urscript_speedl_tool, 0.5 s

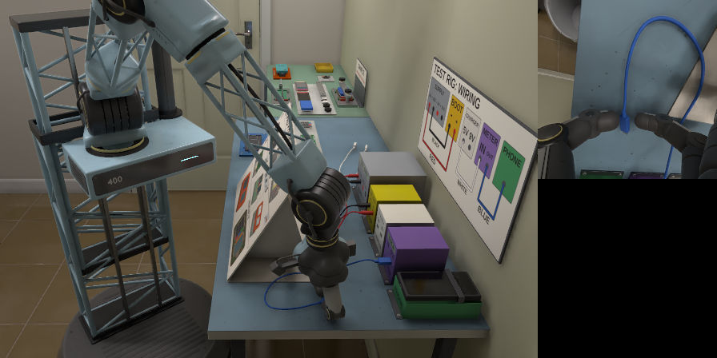R 117 677 696, 9 99 14, -24 -12 96, 18, tips 0 -22 157, 30 125 157, 0 19 160, -30 125 157. Base. Camera 683, 0 49 87, 100 -1 0

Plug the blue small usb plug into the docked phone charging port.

speedl(in_tool([0.000, 0.002, 0.008, 0.07, 0.06, -0.28]), a=5)
rq_move(224)
set_thumb([0.000, 0.003, 0.001])
set_index([0.000, 0.000, 0.000])
set_middle([0.000, 0.000, 0.000])
set_ring([0.000, 0.000, 0.000])
set_base([0.000, 0.000, 0.000])
